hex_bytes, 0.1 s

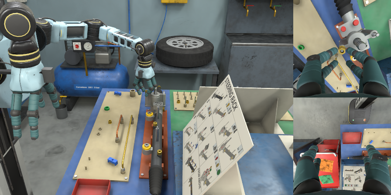R -253 346 549, 0 100 0, 6 0 100, 112, tips 19 -66 131, 19 66 131, -19 66 131, -19 -66 131. L -8 607 1187, 0 100 0, 87 0 -50, 20, tips 19 18 131, 19 -18 131, -19 -18 131, -19 18 131. Base. Camera 757, 0 47 88, 100 0 0

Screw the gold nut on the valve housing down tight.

8008008008008008000008008008008008008008008008008008008008017F980A8017FF81AE6E7F97E08008008218008008217FF8007E47FF800800800
